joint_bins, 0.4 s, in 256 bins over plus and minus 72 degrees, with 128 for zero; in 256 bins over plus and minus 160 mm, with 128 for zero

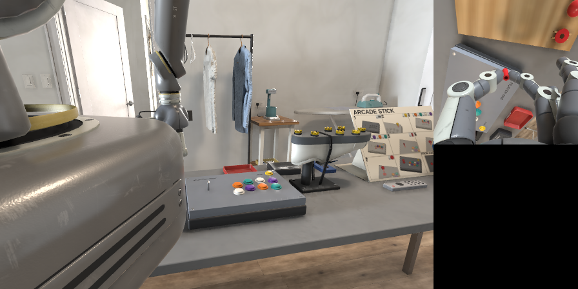R joints 3 42 28 110 -43 42 -20, 541 180 150, 0 1 -100, 57 82 1, 6, tips 0 -16 175, 30 95 176, 0 14 178, -30 95 176. Torso joints 850. Base. Camera 10 -178 377, 89 37 -27, 38 -93 -2

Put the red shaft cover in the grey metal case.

143 127 128 129 129 128 111 0 128 128 128 128 128 128 128 128 128 128 128 128 128 128 128 128
